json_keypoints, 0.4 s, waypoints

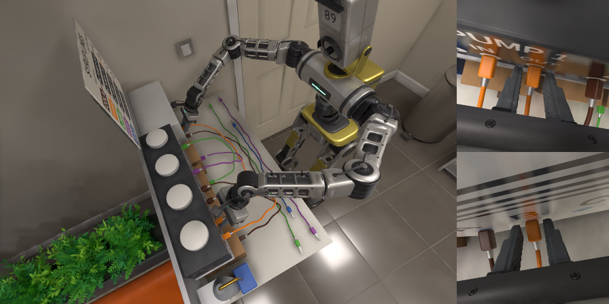R 626 -356 938, 52 -1 -85, -3 -100 0, 27. L 674 220 1088, 53 -1 -85, -3 -100 0, 27. Base. Camera 660 432 1821, -16 -50 -85, -88 47 -12
{"right": {"points": [563.4, -354.4, 1040.3, 626.5, -332.5, 937.9, 625.2, -379.3, 937.8]}, "left": {"points": [609.6, 221.7, 1189.6, 673.0, 196.6, 1088.1, 674.2, 243.4, 1088.1]}, "base": [0.0, 0.0, 0.000]}

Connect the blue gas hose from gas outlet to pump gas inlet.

{"right": {"points": [520.4, -341.0, 1084.1, 585.5, -325.7, 981.7, 579.5, -372.1, 981.7]}, "left": {"points": [564.2, 217.2, 1223.9, 629.9, 198.1, 1122.6, 626.8, 244.9, 1122.6]}, "base": [0.4, 0.0, 0.000]}
